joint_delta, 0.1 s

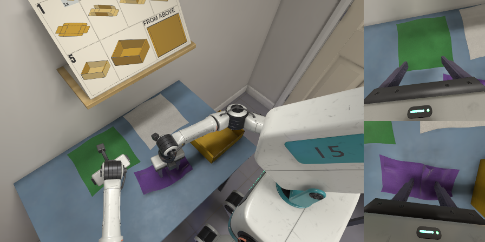R joints 78 -8 -82 68 -105 94 92, 450 102 13, 0 0 -100, -32 -95 0, 70. L joints 75 51 -72 93 -115 74 35, 616 282 77, 47 -5 -88, -11 -99 0, 115. Torso joints 292. Base. Camera 183 332 969, 36 -41 -84, -73 -69 2

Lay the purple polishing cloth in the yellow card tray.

R496499497496498496498500 L500499500498501500499500 B500500500
